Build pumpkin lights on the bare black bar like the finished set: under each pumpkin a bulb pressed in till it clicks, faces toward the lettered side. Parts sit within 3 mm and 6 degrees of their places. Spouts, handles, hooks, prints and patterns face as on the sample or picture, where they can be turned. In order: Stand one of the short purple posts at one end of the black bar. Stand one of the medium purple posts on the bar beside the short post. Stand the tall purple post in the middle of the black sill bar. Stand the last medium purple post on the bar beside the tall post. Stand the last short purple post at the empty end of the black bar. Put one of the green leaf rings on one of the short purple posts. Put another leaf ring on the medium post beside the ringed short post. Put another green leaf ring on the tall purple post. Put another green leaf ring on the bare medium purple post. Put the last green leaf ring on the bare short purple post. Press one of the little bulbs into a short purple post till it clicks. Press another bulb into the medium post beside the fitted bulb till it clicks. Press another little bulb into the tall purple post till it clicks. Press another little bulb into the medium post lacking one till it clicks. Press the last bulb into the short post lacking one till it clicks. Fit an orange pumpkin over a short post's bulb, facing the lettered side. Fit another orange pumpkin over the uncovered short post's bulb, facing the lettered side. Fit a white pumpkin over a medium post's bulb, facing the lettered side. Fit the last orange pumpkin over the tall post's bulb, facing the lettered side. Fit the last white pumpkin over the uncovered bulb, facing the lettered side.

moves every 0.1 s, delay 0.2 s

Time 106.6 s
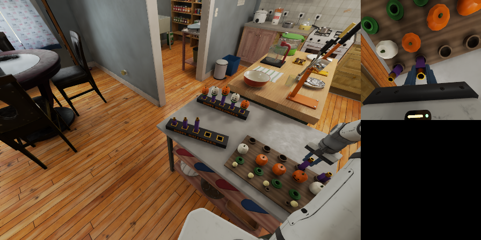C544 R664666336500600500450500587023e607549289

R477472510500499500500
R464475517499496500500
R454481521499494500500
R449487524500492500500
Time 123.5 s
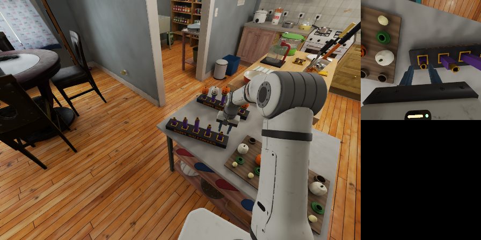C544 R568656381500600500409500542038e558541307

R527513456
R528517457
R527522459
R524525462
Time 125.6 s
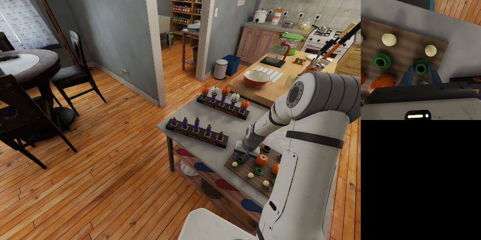C544 R587681349500600500409500542038e571542305

hold
hold
hold
hold
hold
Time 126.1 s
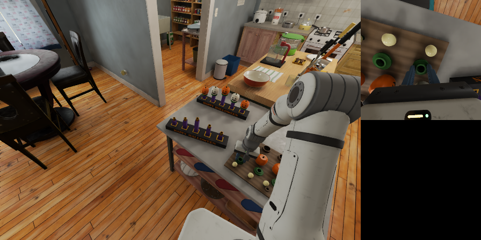C544 R587681350500600501409499542028e571542305

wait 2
R500492500
R499481501
R495465503
R490454506
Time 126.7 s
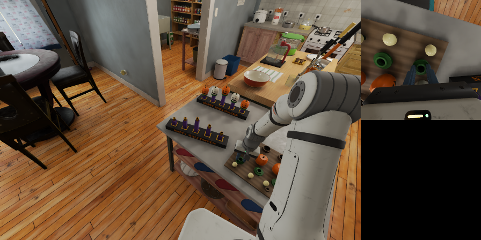C544 R586676350500600501409499542027e570540303

R482450512
R474453518
R466461524
R460469528
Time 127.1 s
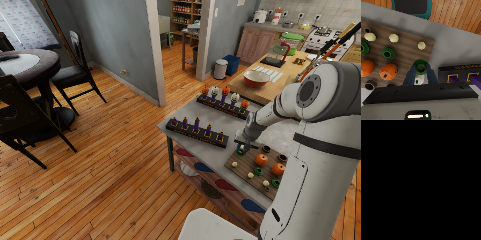C544 R580659354500600501409500542027e563531294

R456477531
R454483533
R454488533
R453490533
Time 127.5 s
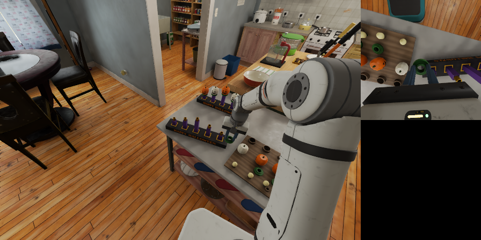C544 R563648367500600501409500542027e555531295

R453491533
R453491534
R453491533
R453491533
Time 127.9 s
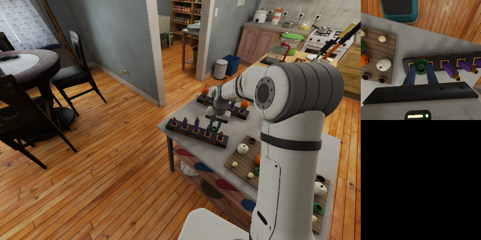C544 R544644381500600500409500542027e547536302

R453491533
R453492533
R453492533
R453493534
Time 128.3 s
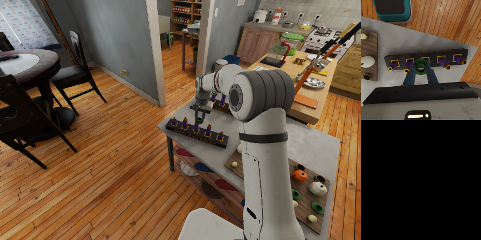C544 R525641394500600500409500542027e538544310

R452496534
R453502533500499501500
R455512532
R460523529501500501500
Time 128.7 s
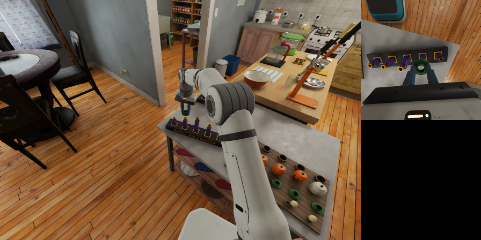C544 R505639408500600500409500541027e528559321

R471534521
R482539513
R493532506
R498521502
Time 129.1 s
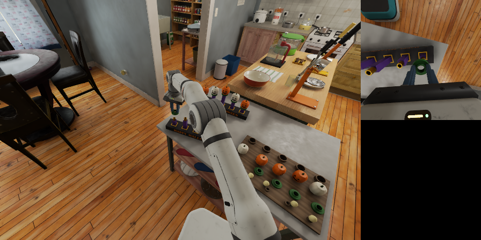C544 R493652417499600500409499541027e521578329

R500510500
hold
hold
hold
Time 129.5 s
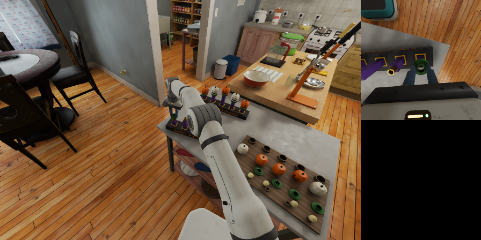C544 R492658418499600501409499541027e520581330

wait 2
R500504500
R500509500
R500514500
R500515500
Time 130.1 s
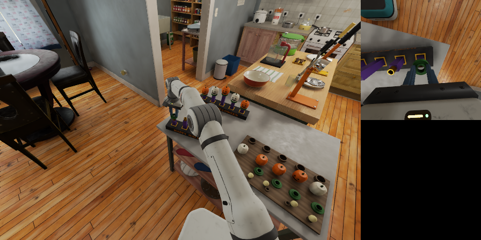C544 R492659418499600501409499541027e520582331

R500514500
R500512500
R500507499
hold
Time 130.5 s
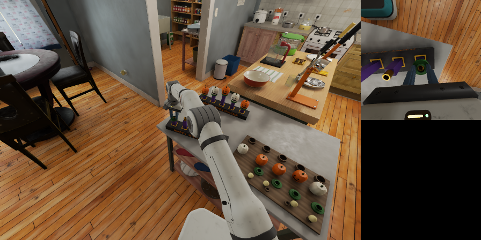C544 R492664418499600501409499541027e520584332

hold
hold
R500502500
R500503500
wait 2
R500504500500500500510
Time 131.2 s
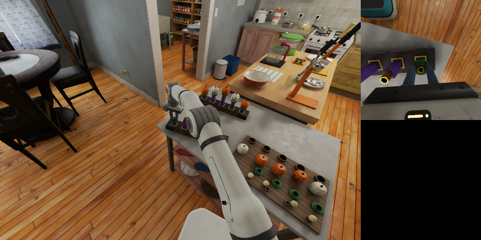C544 R492665418499600501409499541027e520584332

R500504500500500500508
hold
hold
R500498501
R500490501
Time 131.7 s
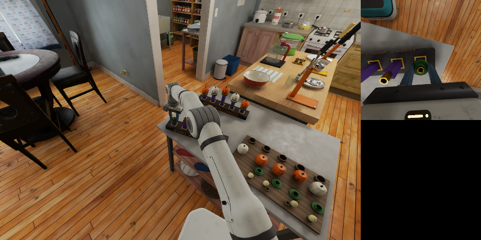C544 R492666418499600501409499541037e520584332

R502476499
R504459496
R512453491500500500504
R523456484
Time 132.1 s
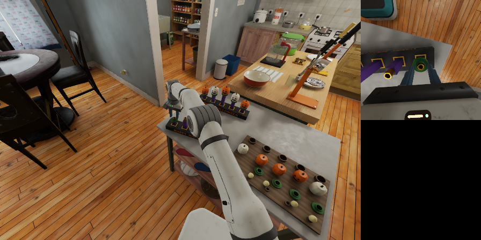C544 R493657418499600501409499541035e520579330

R534467476
R541479470
R544492467
R546502466
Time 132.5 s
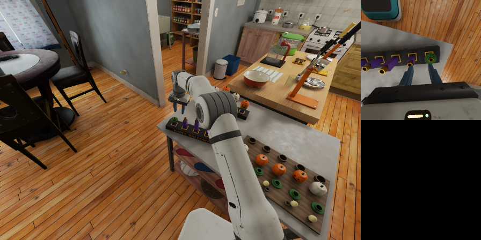C544 R507643407499600501409498541039e528559321

R546507467
R546509467
R545510467
R546510466499500499500
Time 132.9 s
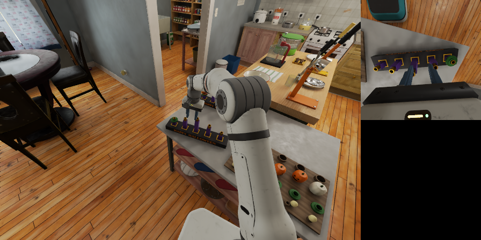C544 R524645395499600501409498541039e537545312

R545511467
R545511467
R545511467
R546510467
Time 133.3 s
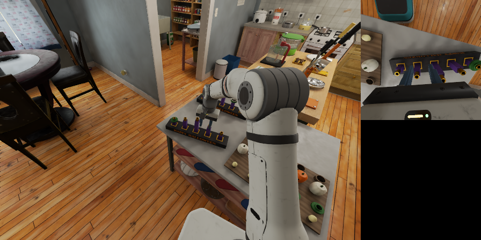C544 R542650381499600501409499541039e546538304

R546510467
R545510467
R545510467
R545511467
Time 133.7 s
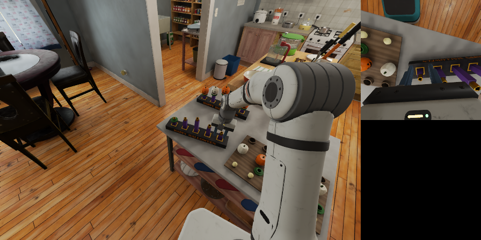C544 R560654367499600501409499541039e554533298

R546511468
R545511467
R545511467
R545512467
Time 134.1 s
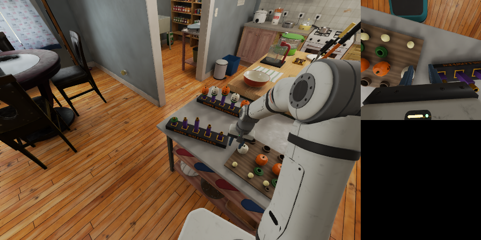C544 R579659354499600501409499541039e563531293

R545514468
R544516468
R540520471
R533525476
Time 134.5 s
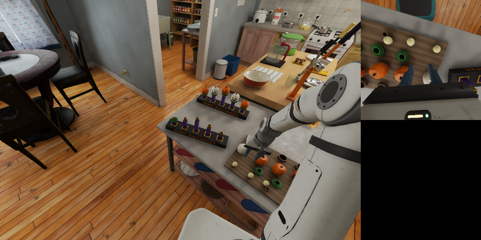C544 R597664340499600501409499541039e573531290

R522526484
R510522493
R502514498
R499506500500500499500
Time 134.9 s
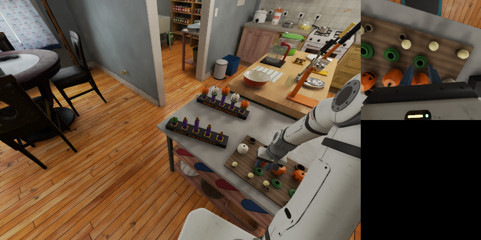C544 R607675333499600500409499541039e581536292

hold
hold
R500505500
R500511500
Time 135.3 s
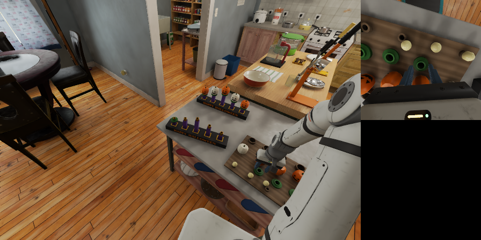C544 R607676333500600500409500541039e582536293

R500514500
R500512500
R500507500
hold
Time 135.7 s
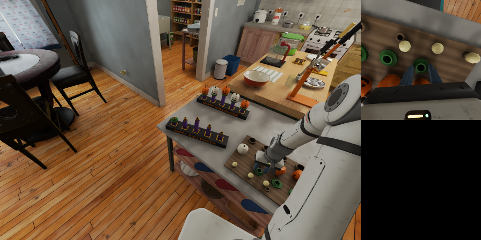C544 R607681333500600500409500541039e583539296

hold
R499499500500500500461
hold
hold
hold
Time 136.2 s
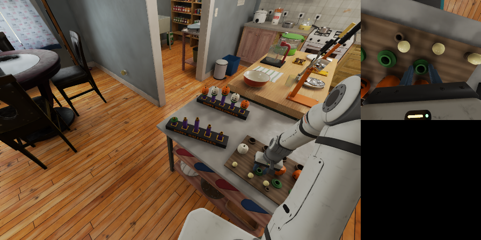C544 R606681333500600500409500541034e584540297

hold
hold
R500492500
R499482501
R493468506
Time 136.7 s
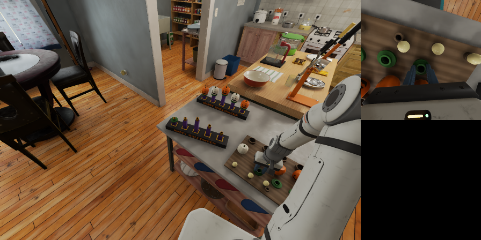C544 R606681333500600500409500541027e583539296

R485458512
R475457519
R467462524
R462470529
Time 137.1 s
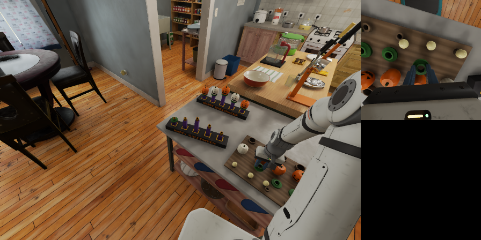C544 R603667336500600501409500541027e575531289

R459476533
R457482534
R456486534
R456488534
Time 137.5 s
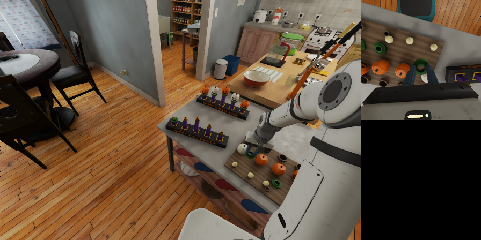C544 R587655349501600500409500541027e564529289

R455488535
R455488535
R455488535
R456488535
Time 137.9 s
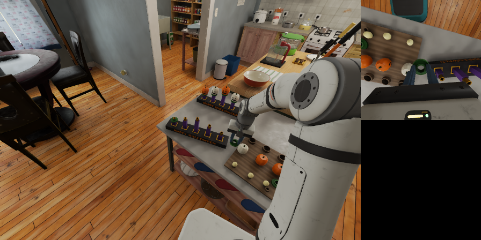C544 R569650363500600500409500541027e556531294

R456488535
R456489534
R455489534
R455488535
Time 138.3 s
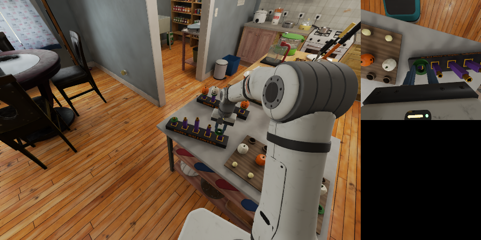C544 R551645378500600500409500541027e549535301

R456488535
R456490535
R455492535
R455497535
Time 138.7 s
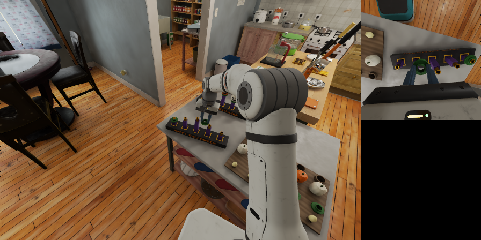C544 R531640394500600500409500541027e540543310

R456504534
R464516528
R474525520
R487525510
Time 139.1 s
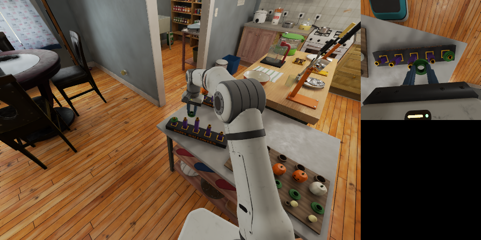C544 R515640406500600500409500541027e532557320

R496519503
R500509500
hold
hold
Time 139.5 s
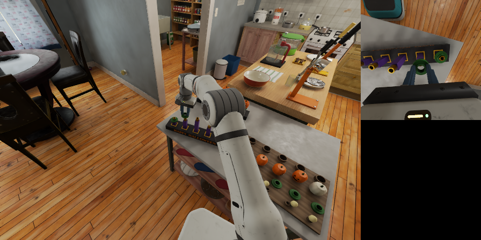C544 R510650410500600500409500541027e529562324

R501505499
R501510499
R501515499
R500516500
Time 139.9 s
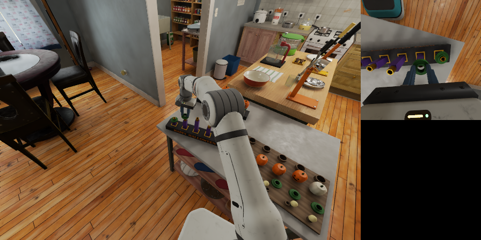C544 R510652410500600500409500541027e529563324

R500515500
R500511500
R500506499
hold
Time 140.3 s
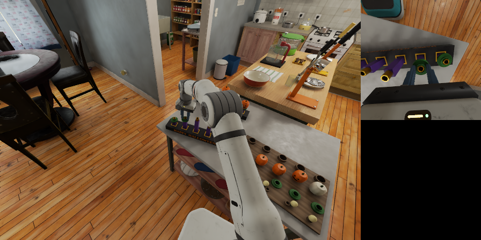C544 R510658410500600500409500541027e529565325

hold
hold
R500501500500500500510
R500501500500500500507
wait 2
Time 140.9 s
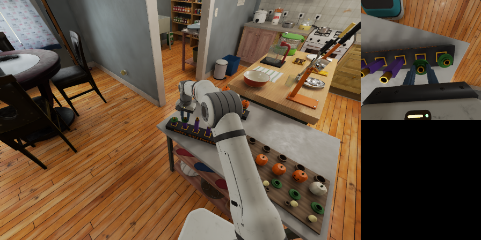C544 R510658410500600501409500541028e529565325

R500495500
R500487500
R505475495
R515465487500500500505
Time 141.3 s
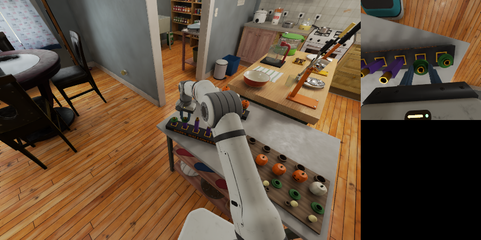C544 R510657410500600501409500541034e529564325

R528467477
R539478469
R545491464
R546499463
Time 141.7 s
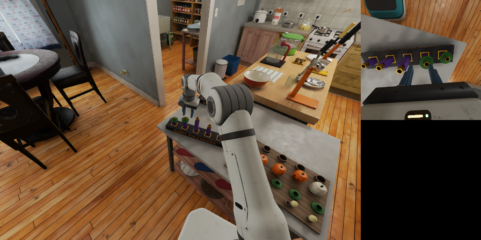C544 R518645404500600501409500541039e535551316

R546504463
R546508463
R547509462
R547509462
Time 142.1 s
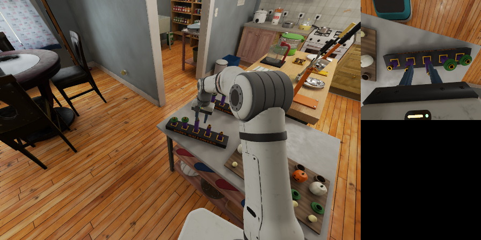C544 R537645388500600501409499541039e544539306

R546508463
R546509463
R546509463
R546509463
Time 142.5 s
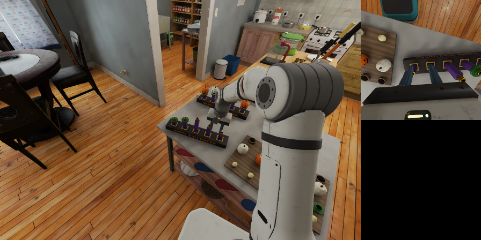C544 R555649373500600501409499541039e553533298

R546509463
R546509463
R546509463
R546509463
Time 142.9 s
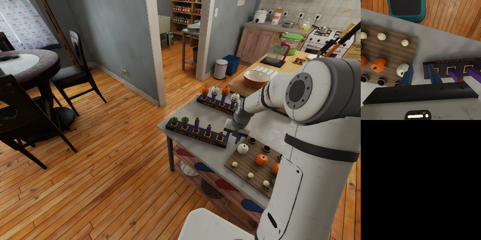C544 R574653357500600501409499541039e561529291

R546509463
R546509463
R546509463
R546510463
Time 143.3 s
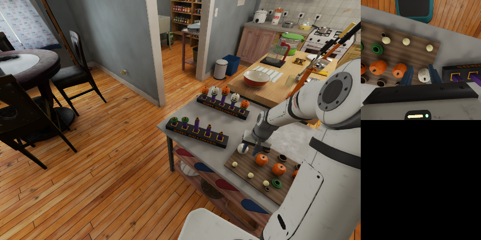C544 R595657340499600501409499541039e569528285

R546513464
R545517465
R540523468
R533530473
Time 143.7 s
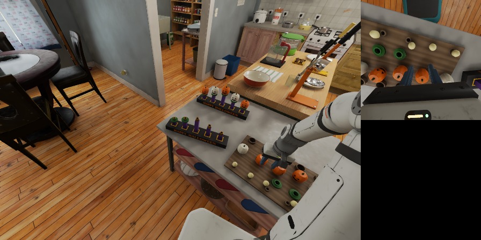C544 R611661327500600501409499541039e580529281

R522531483499500499500
R510525493
R502515499
R500506500
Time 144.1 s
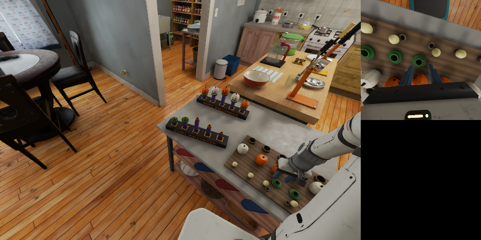C544 R623673317500600500409500541039e590535284

R500502500
hold
hold
hold
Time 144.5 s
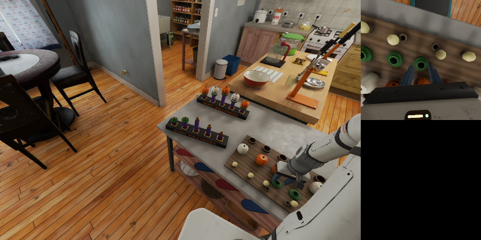C544 R623676317500600500409500541039e591536285

R500505500
R500511500
R500514500
R500512500
hold
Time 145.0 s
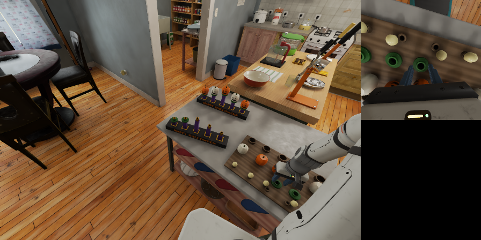C544 R623679317500600500409500541039e593538287

R500502500
hold
R500500500500500500461
hold
hold
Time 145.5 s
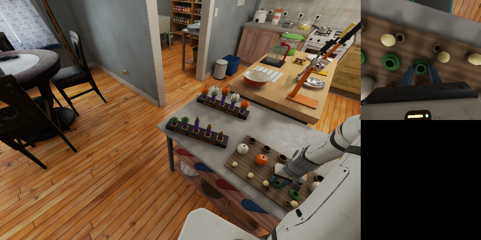C544 R623681317500600500409500541039e594539288

hold
hold
hold
hold
